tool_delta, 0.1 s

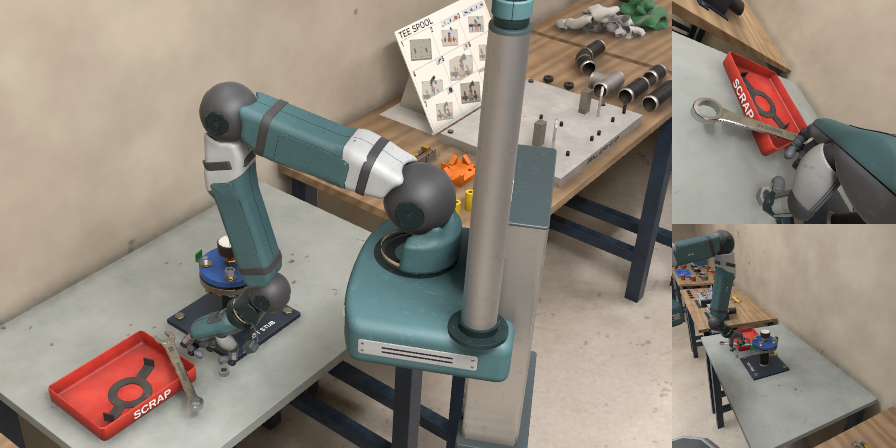R -238 1295 1475, -5 99 12, -96 -7 25, 18, tips 17 24 107, 17 69 107, 7 44 74. Base. Camera 1333, 0 55 83, 100 0 0

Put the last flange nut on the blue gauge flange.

R492483514507517528499t500500500i500500500m500499500 B500500500
